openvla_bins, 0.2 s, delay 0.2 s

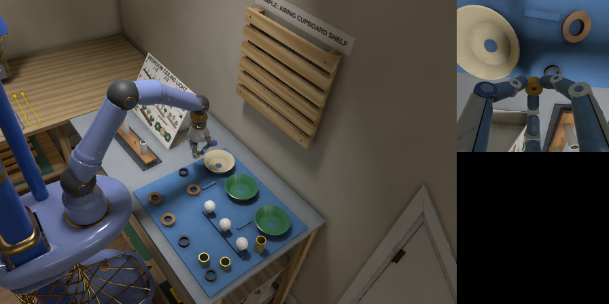R -129 2 1509, -8 72 69, -96 13 -25, 20, tips 0 -16 146, 16 10 146, -16 10 146. Base. Camera 1200, 8 -71 -70

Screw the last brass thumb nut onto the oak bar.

96 105 149 132 99 99 9 128 127 129 128 128 128 128 128 128 128 128 128
